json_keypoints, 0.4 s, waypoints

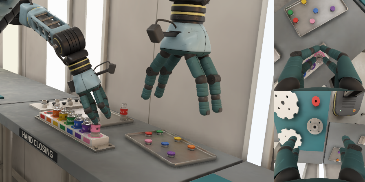R 315 -495 213, 0 0 -100, 0 100 0, 112, tips 19 -66 131, 19 66 131, -19 66 131, -19 -66 131. L 421 -153 86, 31 -31 -90, -71 -71 0, 0, tips 19 9 128, 19 -6 127, -19 -15 131, -19 15 131. Base. Camera -165 -859 332, 70 69 -18, 71 -70 7
{"right": {"points": [315.6, -495.5, 333.5, 315.3, -561.0, 213.3, 315.4, -429.3, 213.6], "thumb": [18.6, -65.8, 131.2], "index": [18.6, 65.7, 131.2], "middle": [-18.6, 65.7, 131.2], "ring": [-18.6, -65.7, 131.2]}, "left": {"points": [383.1, -116.4, 193.9, 413.4, -160.2, 85.9, 427.6, -146.1, 86.0], "thumb": [18.6, 8.6, 128.3], "index": [18.6, -5.5, 127.0], "middle": [-18.6, -15.1, 130.7], "ring": [-18.6, 15.0, 130.8]}, "base": [0.0, 0.0, 0.000]}

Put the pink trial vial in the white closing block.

{"right": {"points": [315.5, -495.3, 333.5, 315.3, -561.1, 213.4, 315.3, -429.4, 213.6]}, "left": {"points": [382.5, -116.2, 180.8, 406.3, -166.5, 72.8, 433.4, -139.5, 73.0], "thumb": [18.6, 18.9, 130.5], "index": [18.6, -18.8, 131.2], "middle": [-18.6, -19.2, 130.7], "ring": [-18.6, 19.1, 130.8]}, "base": [-0.2, 0.2, 0.000]}
